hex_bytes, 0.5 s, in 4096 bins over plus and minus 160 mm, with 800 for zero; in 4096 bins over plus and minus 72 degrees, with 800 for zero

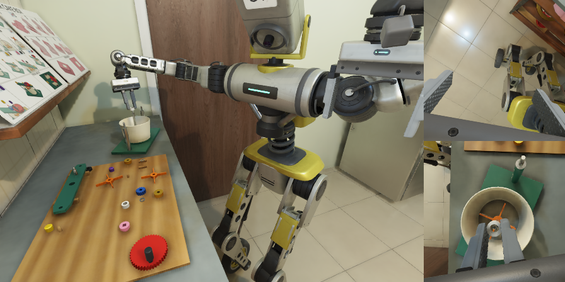R -368 267 916, 19 93 -30, -83 -1 -55, 18. L 257 132 339, 0 100 0, -67 0 74, 110. Base. Camera 441, -1 44 90, 100 3 0

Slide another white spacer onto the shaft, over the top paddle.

7DC7FB854800800800FFF800800800800800800000800800800
